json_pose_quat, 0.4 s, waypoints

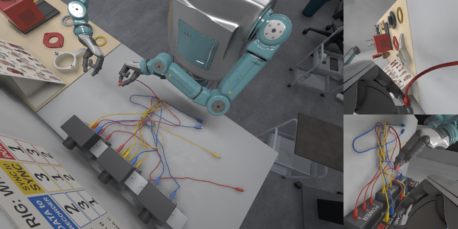R 527 -278 211, 81 16 -56, -22 97 -5, 11, tips 15 28 125, 15 65 126, 6 44 74. L 461 -166 159, 80 -18 -57, 23 97 1, 0, tips 15 -37 124, 16 -59 125, 6 -45 62. Base. Camera 658 249 809, -31 -20 -93, -62 78 4
{"right": {"position": [0.527, -0.278, 0.211], "rotation": [0.467, -0.112, 0.877, 0.030], "gripper": 0.011, "thumb": [0.015, 0.028, 0.125], "index": [0.015, 0.065, 0.126], "middle": [0.006, 0.044, 0.074]}, "left": {"position": [0.461, -0.166, 0.159], "rotation": [0.463, 0.103, 0.879, -0.050], "gripper": 0.000, "thumb": [0.015, -0.037, 0.124], "index": [0.016, -0.059, 0.125], "middle": [0.006, -0.045, 0.062]}, "base": [0.000, 0.000, 0.000]}

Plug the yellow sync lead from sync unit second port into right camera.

{"right": {"position": [0.489, -0.351, 0.205], "rotation": [0.397, -0.149, 0.904, 0.056], "gripper": 0.012, "thumb": [0.015, 0.029, 0.125], "middle": [0.006, 0.043, 0.072]}, "left": {"position": [0.552, -0.175, 0.160], "rotation": [0.465, 0.041, 0.884, -0.017], "thumb": [0.018, -0.055, 0.117], "index": [0.019, -0.041, 0.118], "middle": [0.006, -0.045, 0.063]}}
